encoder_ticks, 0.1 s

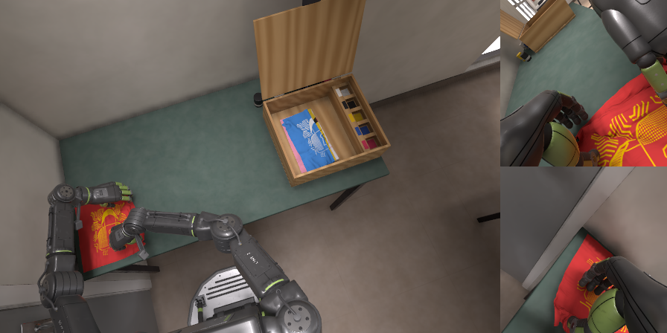R joints 61 -16 -86 51 80 -50 -35, 407 253 34, 2 0 -100, -8 100 0, 48, tips 15 15 124, 21 78 126, 4 79 125, -12 79 122, -27 81 109. L joints 57 30 -48 39 92 -80 -91, 567 267 34, 0 -1 -100, -6 100 -1, 48, tips 15 -16 124, 21 -78 125, 4 -78 125, -12 -79 122, -27 -81 110. Torso joints 469. Base. Camera 173 -168 1194, 32 -6 -95, -28 -96 -3
2739,1867,1072,2633,2956,1485,1647,48,15,15,124,21,78,126,4,79,125,-12,79,122,-27,81,109,2694,2386,1501,2497,3096,1132,1010,48,15,-16,124,21,-78,125,4,-78,125,-12,-79,122,-27,-81,110,469,0,0,2048

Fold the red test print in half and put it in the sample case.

2731,1864,1073,2622,2954,1495,1633,48,15,15,124,21,79,125,4,79,125,-13,78,121,-27,81,109,2693,2379,1504,2474,3100,1129,987,48,15,-16,124,21,-79,125,4,-79,125,-12,-78,122,-27,-81,109,469,0,0,2048
